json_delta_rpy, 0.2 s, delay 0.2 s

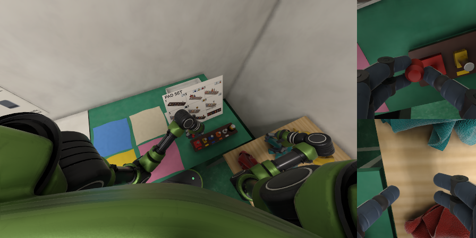R 375 -518 903, 0 -1 -100, -84 -54 0, 40, tips 0 -29 146, 12 28 147, -12 28 146. L 365 -50 907, 0 1 -100, 15 -99 -1, 11, tips 0 15 144, 12 -14 146, -12 -12 146. Base. Head 8 62. Camera 96 7 1615, 47 7 -88, 14 -99 0

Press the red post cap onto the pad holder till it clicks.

{"left": {"position": {"x": 16.0, "y": -36.0, "z": 2.0}, "rotation": {"roll": 0.0, "pitch": 0.0, "yaw": -3.7}, "grip": 0.00}}
